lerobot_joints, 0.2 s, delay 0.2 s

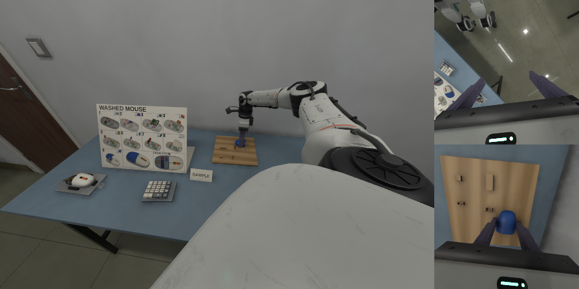R joints 89 73 -115 52 -73 69 -52, 409 -666 22, 0 0 -100, 47 -88 0, 55. L joints 135 33 -119 57 -58 109 -161, 519 318 420, 0 0 -100, 0 100 0, 128. Torso joints 366. Base. Head -52 40. Camera 122 -67 545, 47 -61 -64, -79 -61 0
{"right_j1.pos": 89.0, "right_j2.pos": 73.0, "right_j3.pos": -115.1, "right_j4.pos": 51.7, "right_j5.pos": -73.3, "right_j6.pos": 69.5, "right_j7.pos": -52.3, "right_grip.pos": 43, "left_j1.pos": 134.9, "left_j2.pos": 32.9, "left_j3.pos": -119.2, "left_j4.pos": 56.6, "left_j5.pos": -58.1, "left_j6.pos": 108.5, "left_j7.pos": -160.7, "left_grip.pos": 100, "t1.pos": 365.7, "forward.pos": 0.0, "left.pos": 0.0, "turn_left.pos": 0.0, "pan.pos": -52.4, "tilt.pos": 39.9}

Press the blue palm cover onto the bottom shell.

{"right_j1.pos": 93.6, "right_j2.pos": 75.0, "right_j3.pos": -114.0, "right_j4.pos": 54.3, "right_j5.pos": -76.9, "right_j6.pos": 73.9, "right_j7.pos": -50.7, "right_grip.pos": 41, "left_j1.pos": 134.9, "left_j2.pos": 32.9, "left_j3.pos": -119.2, "left_j4.pos": 56.6, "left_j5.pos": -58.1, "left_j6.pos": 108.5, "left_j7.pos": -160.7, "left_grip.pos": 100, "t1.pos": 365.7, "forward.pos": 0.0, "left.pos": 0.1, "turn_left.pos": 0.0, "pan.pos": -52.4, "tilt.pos": 39.9}
